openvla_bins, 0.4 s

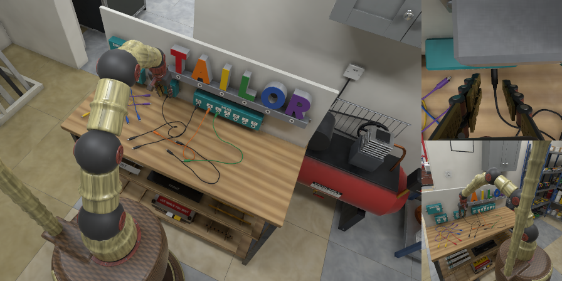R -220 -231 1455, 2 36 93, 91 38 -16, 36. Base. Camera 1164, 9 -57 -82

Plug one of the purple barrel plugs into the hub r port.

85 126 118 116 167 191 88 128 128 128
